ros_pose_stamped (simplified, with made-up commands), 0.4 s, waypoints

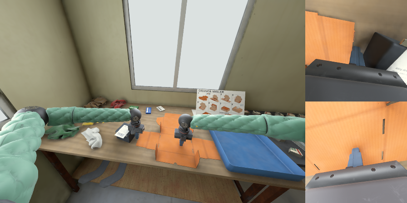R 680 -38 15, 0 0 -100, 8 -100 0, 0. L 656 291 12, 0 0 -100, 2 100 0, 0. Base. Camera 149 27 629, 85 23 -48, 26 -96 0
right_pose: {position: {x: 0.6799, y: -0.0384, z: 0.0149}, orientation: {x: 0.999, y: 0.042, z: 0.001, w: 0.000}}
right_gripper: {position: 0.0000}
left_pose: {position: {x: 0.6564, y: 0.2908, z: 0.0120}, orientation: {x: -0.010, y: -1.000, z: -0.001, w: 0.000}}
left_gripper: {position: 0.0000}
base: {forward: 0.0000, left: 0.0000, turn_left: 0.000}

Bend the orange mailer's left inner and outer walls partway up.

right_pose: {position: {x: 0.6802, y: -0.0377, z: 0.0104}, orientation: {x: 0.999, y: 0.042, z: 0.001, w: -0.001}}
right_gripper: {position: 0.0004}
left_pose: {position: {x: 0.6545, y: 0.2844, z: 0.0235}, orientation: {x: -0.010, y: -0.993, z: 0.003, w: -0.115}}
left_gripper: {position: 0.0004}
base: {forward: 0.0001, left: -0.0001, turn_left: 0.000}
